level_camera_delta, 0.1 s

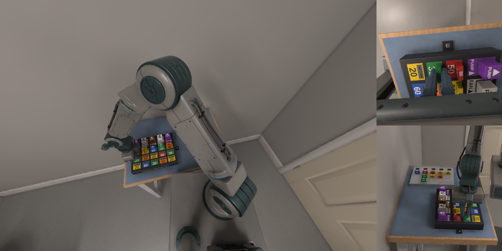R -287 653 266, 0 100 1, -23 -1 97, 8. Camera 710, 0 81 59, 100 0 0

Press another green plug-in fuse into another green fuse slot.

R500515500500500500492
